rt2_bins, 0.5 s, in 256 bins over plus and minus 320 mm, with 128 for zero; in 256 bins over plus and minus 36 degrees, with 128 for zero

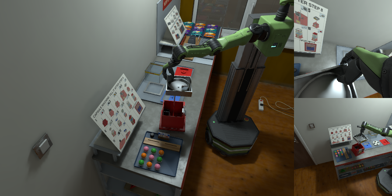R 283 -781 363, 20 14 -97, -80 -55 -24, 36, tips 16 22 124, 24 73 125, 7 73 125, -10 43 55. Base. Camera 1389 -1002 1210, -74 4 -67, 8 100 -2

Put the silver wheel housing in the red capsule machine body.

0 124 126 128 128 128 125 201 128 128 128 128 128 128 128 128 128 128 128 128 128 128 128
